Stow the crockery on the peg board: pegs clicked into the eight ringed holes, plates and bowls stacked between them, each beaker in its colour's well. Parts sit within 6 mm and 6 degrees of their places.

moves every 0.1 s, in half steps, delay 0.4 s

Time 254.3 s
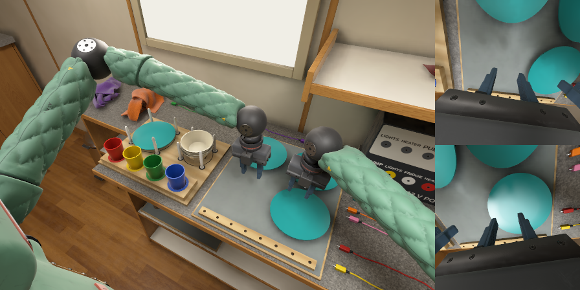C544 R567667360492600505588509453043e609617240 L533667378507600496587492452044e410581423

R520536481 L522538482e542530489
R503518495 L503520495
hold
hold
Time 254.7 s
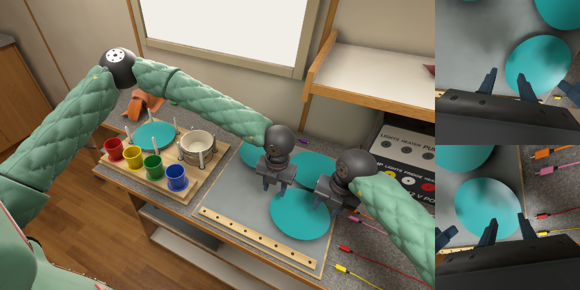C544 R580676350492600505588509453043e608622224 L546676369507600496587492452044e428587417

hold
R497512500 L500512500
R496528501 L502528499
R497536503 L500536500
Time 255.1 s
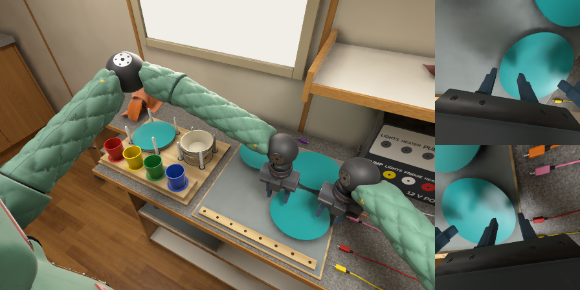C544 R581678350492600504588509453043e608623223 L546678368508600496587491452044e429587417

R497532503e501504514 L500530500
R493520501 L500518497
R488504502 L502506493
R488496502 L505498493
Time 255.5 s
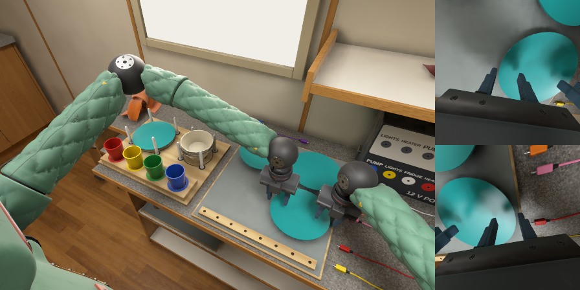C544 R581683350492600504588509453043e608624224 L547683368507600496587491452044e431590417

R490492503 L503494495
R491480505 L502480499
R488464507 L496462501
R468444518 L477442513e478478505
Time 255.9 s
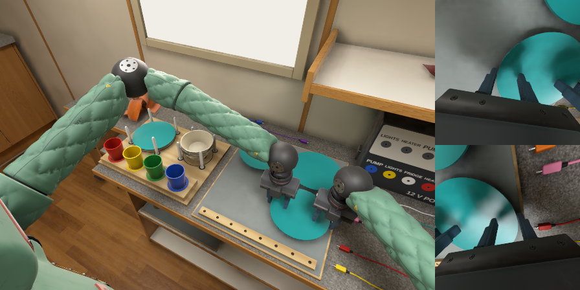C544 R579686351493600504588509452044e608624225 L548686368507600496587492452045e432592417

R445432534 L456432528
R424432552 L434432546
R411444562e504476597 L419446556
R405458567e502474601 L414458562
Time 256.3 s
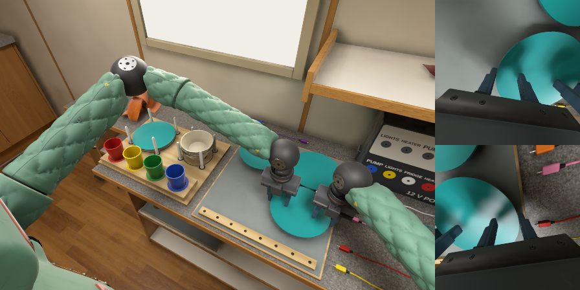C544 R578680352493600504588508452045e609622227 L546680369507600496587492452046e429589417

R402466567e499478604 L411464562
R401470565e495482607 L410470560
R399474566e490486614 L408474562
R399476569e484484619 L408476564
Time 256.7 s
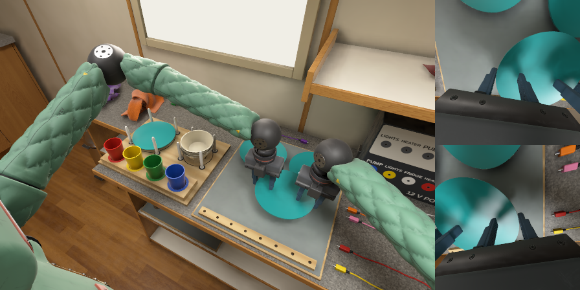C544 R562670363493600504588508452045e610617243 L530670380507600496587492452046e411583423

R399480569e481486613 L410480563
R399482569e474490620 L407482563
R396482569e469488618 L407480563
R396482569e464486617 L408480564
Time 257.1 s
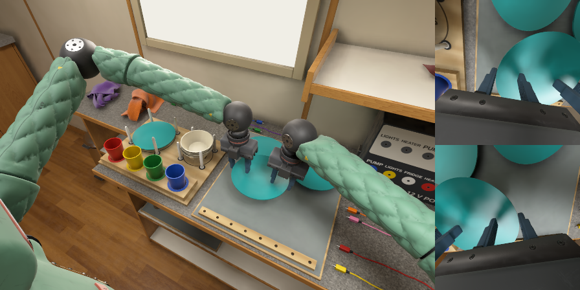C544 R541665378494600504588507452045e608612264 L509665395507600496587492452046e389581429

R399480566e460490612 L410482563
R399480566e456492611 L410482563
R399482569e448494614 L408482562
R399482569e445492609 L408482562
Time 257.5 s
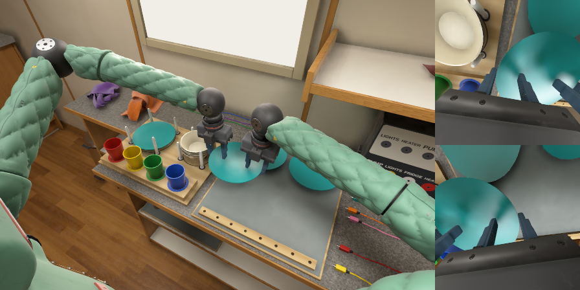C544 R521662392494600504588507452045e602608287 L490662409507600496587492452046e366582430

R401482568e439492606 L410480563
R399480566e437494603 L411480562e415522487
R399480566e431496602 L410480563e415522484
R398480568e426496599 L408482562e416526483
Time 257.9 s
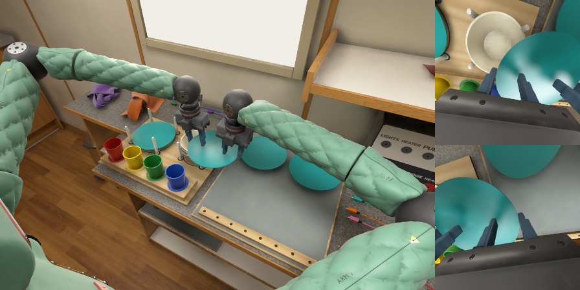C544 R502659406494600503588507452045e592605308 L470659423507600496587492452046e344584429

R399482569e422498597 L410482563e424524479
R401484568e419500591 L410482563
R401484568e414504591 L411482562
R401488565e413506583 L411488559
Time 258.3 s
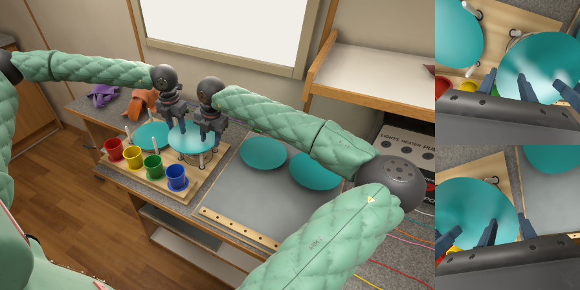C544 R483656419494600503588507452045e579601327 L451656436507600496587492452046e324588425

R401492565e408506580 L413492561
R402498567 L413498561
R404504565 L414504559
R411520559 L420518554e462530485
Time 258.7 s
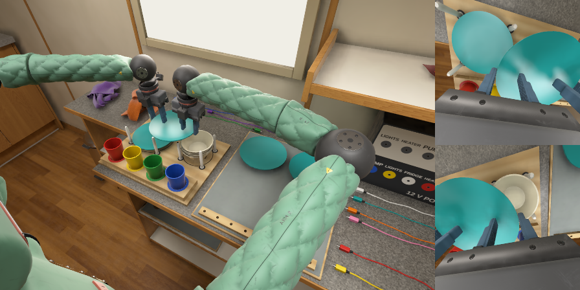C544 R463654433494600503588507452045e562599344 L431654450507600496587492452046e308592419

R422532550503500503500 L434532546e470528488
R450536533 L460536527e483524495
R473536517 L483536511
R491522505 L500522500
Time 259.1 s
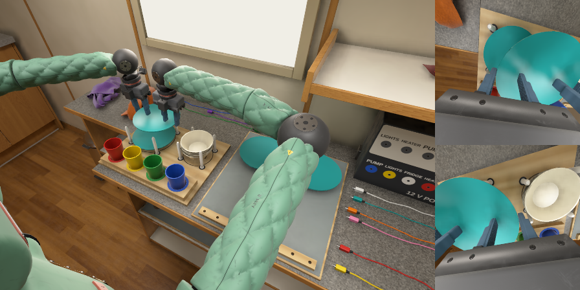C544 R447657445494600503588507452045e544601357 L415656462507600496587492452046e295599414

R494512499 L505512496
hold
hold
hold
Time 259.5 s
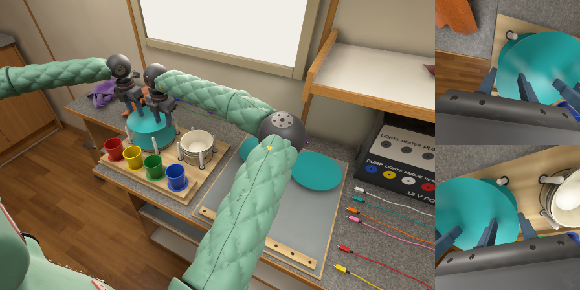C544 R441665450493600503588508452045e538605362 L409664467507600496587492452046e292602412

hold
R496506498 L507506492
R497518497 L508518491
R496532498 L507532492
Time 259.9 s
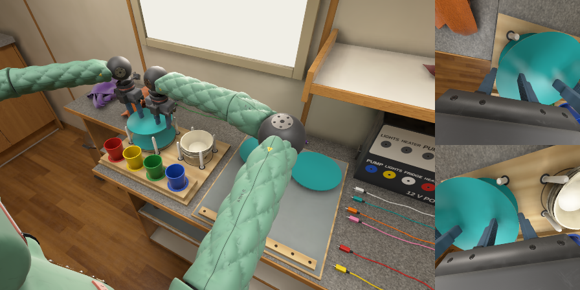C544 R440665449493600504588508452045e538605362 L409665467507600496587492452046e292603412

R497542500 L505544493
R494556499 L505556493e512516511
R494562499 L505562493
R496550498 L506548495
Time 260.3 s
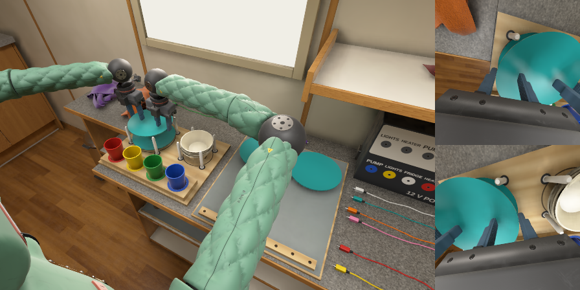C544 R441670449493600504588508452045e539607362 L409670466507600496587492452046e292604413

R496530498 L505530493
R499510496 L502510496
R502498493 L497498497
R505478493 L494478499
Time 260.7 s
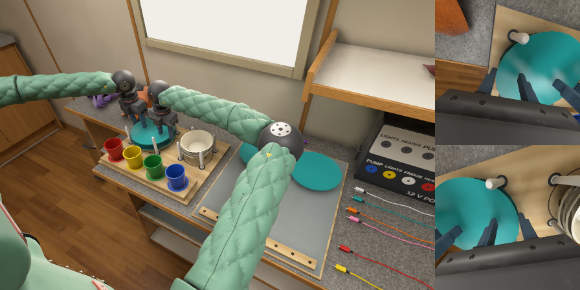C544 R441681449493600504588508452045e539614363 L409681466507600496587492452046e293607414

R511458494 L493458501
R511426494 L498426501e506480501
R513402494 L506402498e513470503
R521394494 L522392492e522466508
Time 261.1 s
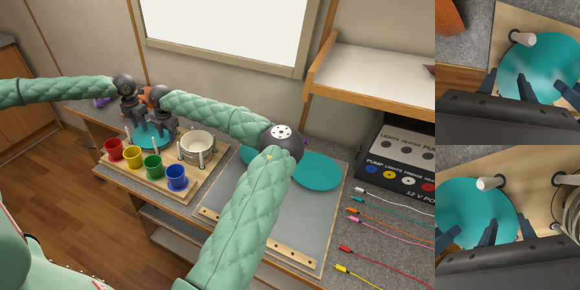C544 R441681448493600504588509453043e540614362 L408681467508600496587491452044e292608413

R534406491 L534404488e533470515
R553432486 L553434486e547470523
R570462482e540488473 L570462482e561474530
R589480476e552498463 L589478476e576476539
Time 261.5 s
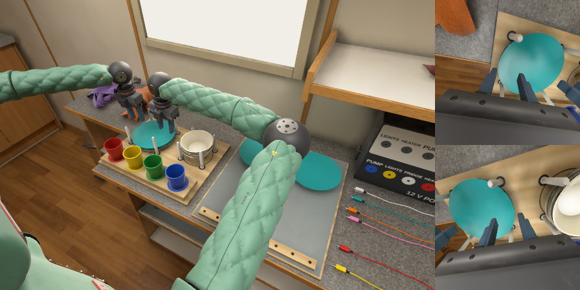C544 R445662448492600504588509452043e542606360 L411662466508600496587491452044e292602412

R604480472e563502454 L604480472e588474542
R611484469e565508450 L611484469e597476543
R613486468e564510448 L613488468e602478540
R614494469e562514447 L614494469e606482538
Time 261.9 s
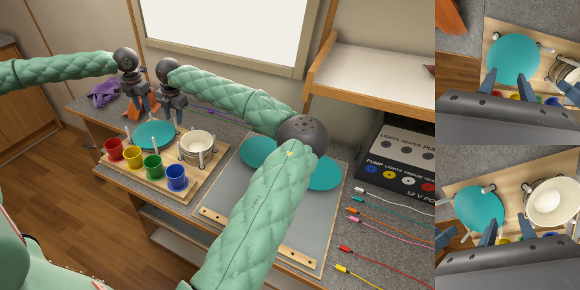C544 R461655444492600504588509452043e552601352 L426654463508600496587491452044e303596417

R611502469 L610502470e606488535
R613514470 L611512469e609494533
R608522471 L608522471e609502530
R608536471 L608534471e611510529
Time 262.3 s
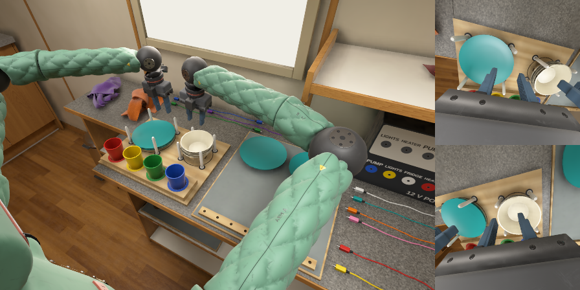C544 R481653439492600505588509453043e567601340 L447653458507600496587492452044e322590424

R604544472 L604544472e608516525
R597552473 L597552473e609524523
R595556474 L595556474e609530520
R598554475 L597554473e611532516
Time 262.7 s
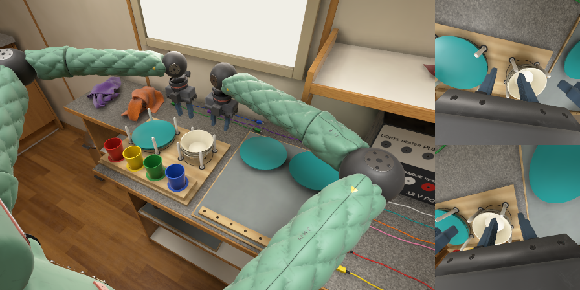C544 R507659433492600504588509453043e580605326 L473659451507600496587491452044e343588430

R601550472 L599550473e615534512
R604538472 L604538472e617528505
R605524471 L607524473
R608512471 L610512470
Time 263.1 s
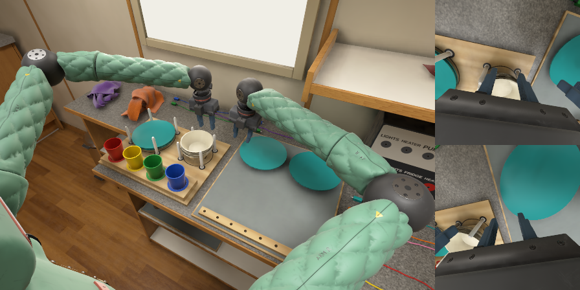C544 R528671428492600504588509452043e590612314 L494671446507600495587491452044e363591433

R601502472 L601504472
R576502479 L576502479
R544504487 L542504489e558516492
R517502496 L516502495
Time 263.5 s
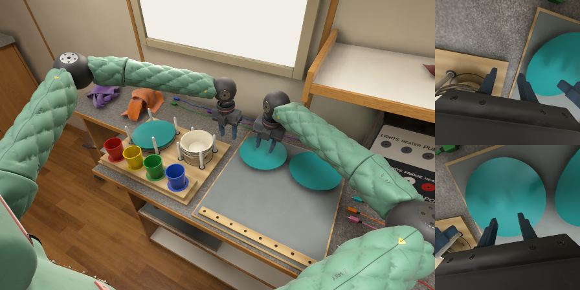C544 R547677423492600504588509453043e597616302 L513676442507600495587492452044e385595433

L503498497
hold
hold
R499498498
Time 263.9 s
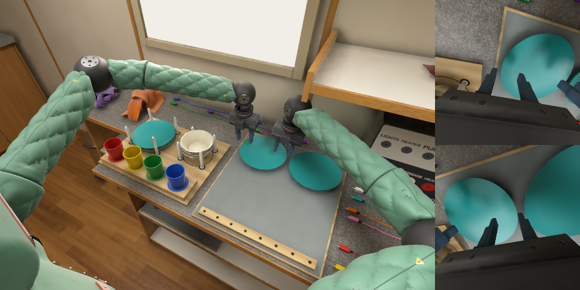C544 R559678420492600504588509453043e599618296 L525678439507600496587492452044e396596431

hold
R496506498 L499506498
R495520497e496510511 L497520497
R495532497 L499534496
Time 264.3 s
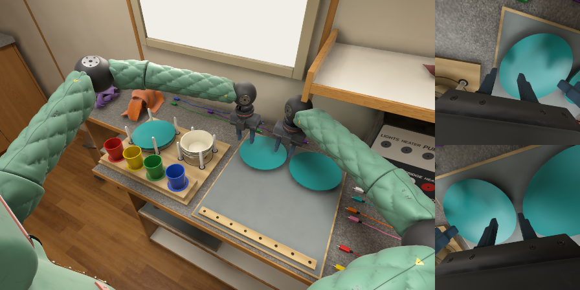C544 R560678420492600504588509452043e600618296 L525678438507600496587491452044e397596431

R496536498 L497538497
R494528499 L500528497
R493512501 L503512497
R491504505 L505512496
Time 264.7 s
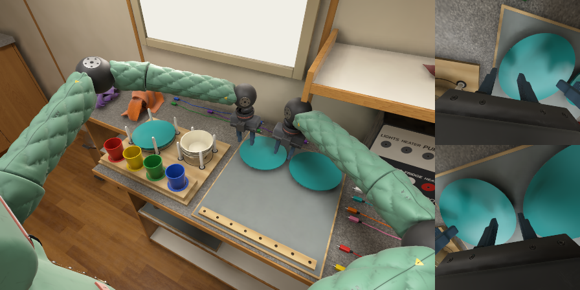C544 R559683420492600504588509452043e600619296 L526683438508600496587491452044e397598432

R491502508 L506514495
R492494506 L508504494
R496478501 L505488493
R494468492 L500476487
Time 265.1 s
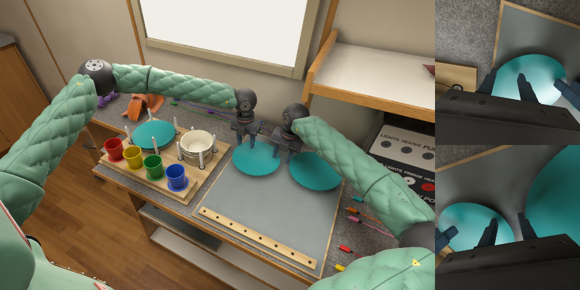C544 R558685420492600505588509453043e599621296 L526684438507600496587492452045e399599432

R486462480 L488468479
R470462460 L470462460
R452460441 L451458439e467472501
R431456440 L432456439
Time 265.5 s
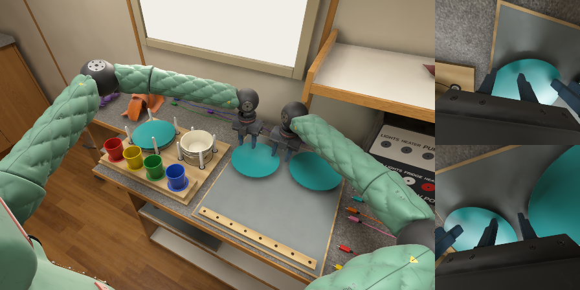C544 R558683420492600504587509452043e599619297 L527683437507600496587492452044e399599432

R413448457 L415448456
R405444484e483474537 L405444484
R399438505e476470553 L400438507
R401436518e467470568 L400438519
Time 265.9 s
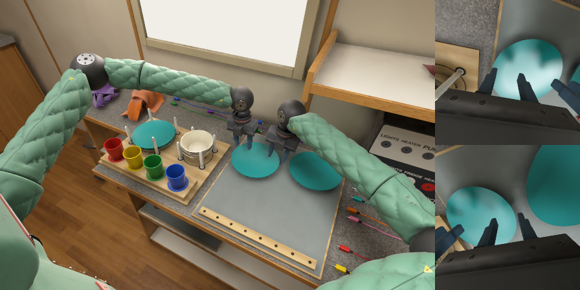C544 R549675410492600505588509452043e601616291 L518675426508600496587491452044e390591432

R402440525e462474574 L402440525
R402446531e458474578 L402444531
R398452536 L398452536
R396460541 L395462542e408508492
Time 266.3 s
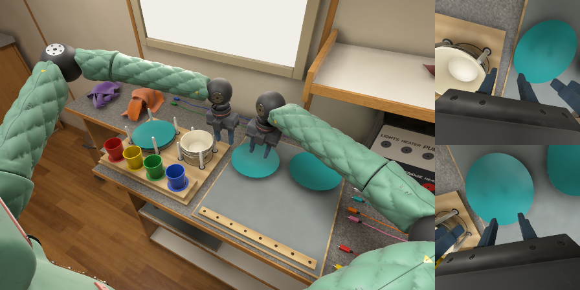C544 R526662410493600504588509452043e597609299 L496662427508600496587491452044e369585432

R394468545 L394470545e409510489
R394476547 L394474547e412512487
R397482548 L397482548e416520486
R396488546 L397486548e416522483
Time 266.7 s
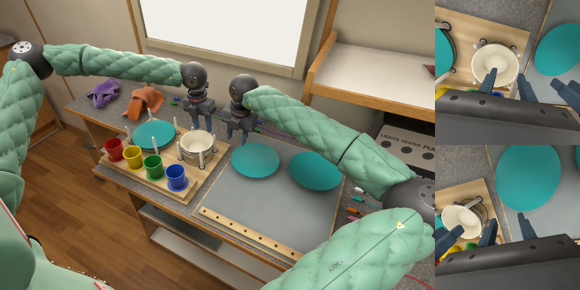C544 R505653418493600504588509452043e588603314 L475653435508600496587491452044e348584429

R396492546 L399492546e421526482
R397496548 L397494548e422530481
R400500548 L397500548e427532480
R399504546 L397502548e430532477
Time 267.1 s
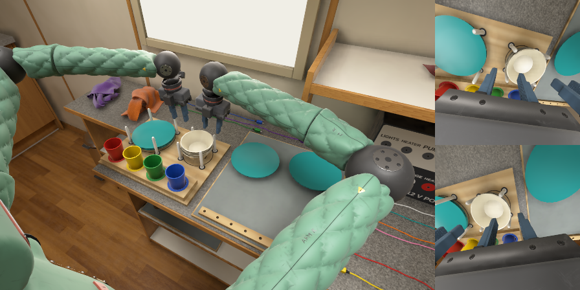C544 R486650427493600504588508452043e575599331 L456650444508600496587491452044e327586425

R397504548 L397504548e431532476
R400506545 L403506545e440532477
R404508544 L404508544e445532477
R419522537 L419520537e456532481
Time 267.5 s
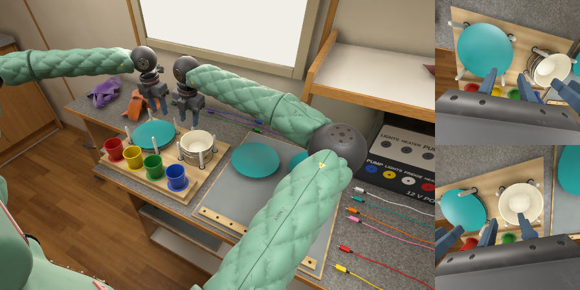C544 R462651439493600504588508452043e558598347 L431651456508600496587491452044e308592419

R443538525 L443538525
R467552514 L466550515
R487550506 L485548507
R497536500 L497536500
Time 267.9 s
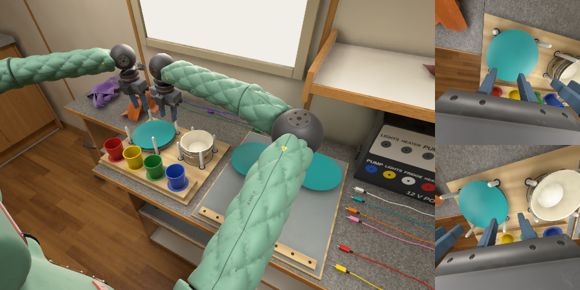C544 R443654448493600504588508452043e542599359 L413654464508600496587491452044e295598413

R499520496 L500522497
R500506497 L499508496
R500500497
hold
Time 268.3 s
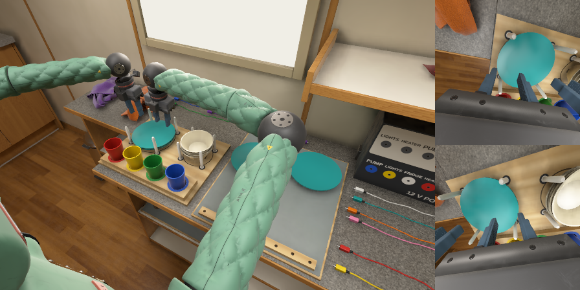C544 R440664450492600504588509452043e538604362 L409664466508600496587491452044e292603412

hold
L503496497
hold
hold
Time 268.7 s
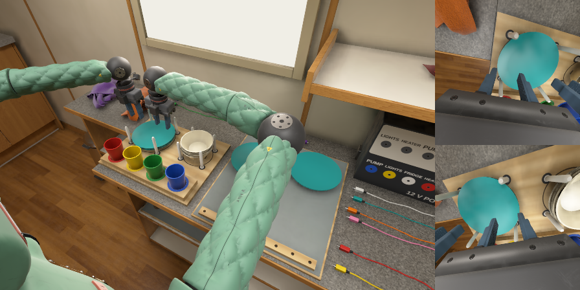C544 R440665450492600504588509453043e538605362 L409665466508600496587491452044e292603412

R503496495 L503494495
L505494493
R503496495
hold
hold
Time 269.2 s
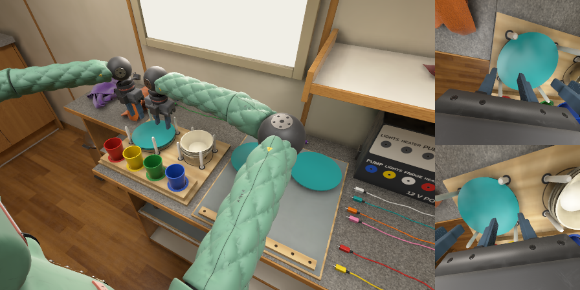C544 R440665450492600504588509452043e538605362 L409665466508600496587491452044e292603412

hold
R509480492 L494480502
R518462488 L491460502e506486501
R529448479 L505448491
